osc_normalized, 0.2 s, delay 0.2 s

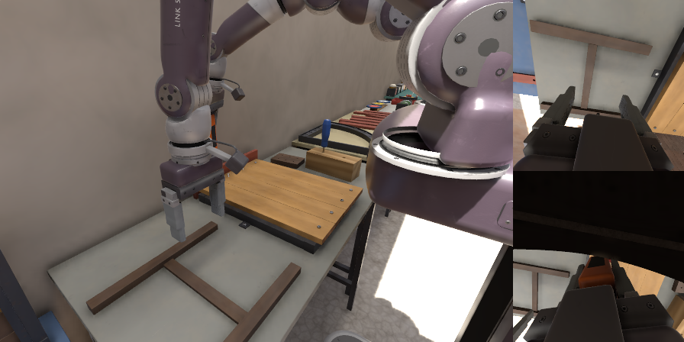R 600 57 209, 19 6 -98, 36 -93 1, 46. L 376 286 134, 1 0 -100, -1 -100 0, 84. Base. Camera 59 528 406, 55 -72 -41, -80 -60 -1

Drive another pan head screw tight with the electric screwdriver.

[-0.009, -0.044, 0.090, 0.000, 0.002, -0.006, 0.23, -0.006, -0.001, 0.003, 0.000, 0.000, 0.000, -0.78, 0.000, 0.000, 0.000]
